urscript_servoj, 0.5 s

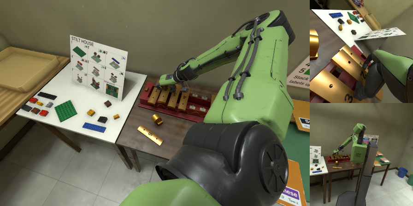R joints -50 102 95 2 73, 433 -487 105, 10 -20 -97, 89 46 0, 23, tips 18 21 108, 19 72 108, 6 45 63, -10 43 56. Torso joints 691. Base. Head -46 53. Camera 103 -55 699, 42 -43 -80, -72 -70 0
servoj([-0.8768, 1.7821, 1.6533, 0.0357, 1.2691])
rq_move(195)
set_thumb([0.018, 0.021, 0.108])
set_index([0.019, 0.072, 0.108])
set_middle([0.006, 0.045, 0.063])
set_ring([-0.010, 0.043, 0.056])
set_torso([0.691])
set_base([0.000, 0.000, 0.0000])
set_head([-0.8009, 0.9206])

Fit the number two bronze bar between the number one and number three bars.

servoj([-0.8729, 1.7772, 1.6521, 0.0371, 1.2646])
rq_move(234)
set_thumb([0.019, 0.043, 0.099])
set_index([0.021, 0.053, 0.099])
set_torso([0.671])
set_base([0.000, 0.000, -0.0002])
